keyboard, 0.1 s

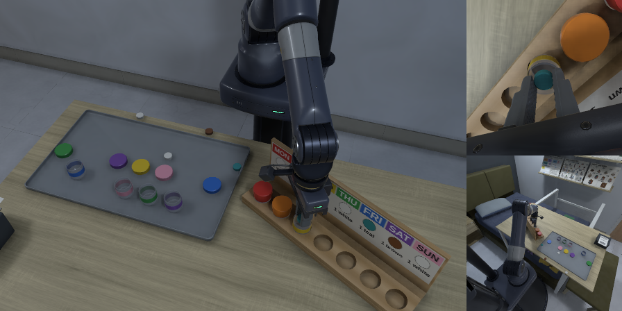R 140 806 558, 0 100 -1, -22 1 98, 21. Base. Camera 871, -1 74 68, 100 1 0

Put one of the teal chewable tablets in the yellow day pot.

> z15
